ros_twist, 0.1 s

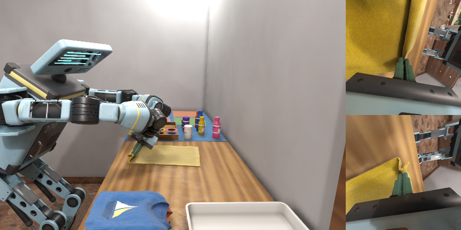R 532 -82 41, -53 13 -84, -85 1 53, 2. L 532 80 37, -53 -11 -84, -85 0 53, 4. Base. Camera 775 -1093 455, -6 97 -22, 100 7 2

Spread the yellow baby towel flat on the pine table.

right_twist: {linear: {x: -0.004, y: 0.004, z: -0.021}, angular: {x: 0.01, y: 0.05, z: 0.00}}
right_gripper: {position: 0.000}
left_twist: {linear: {x: -0.002, y: -0.001, z: -0.019}, angular: {x: 0.02, y: 0.08, z: 0.00}}
left_gripper: {position: 0.001}
cmd_vel: {linear: {x: 0.000, y: 0.000}, angular: {z: 0.00}}
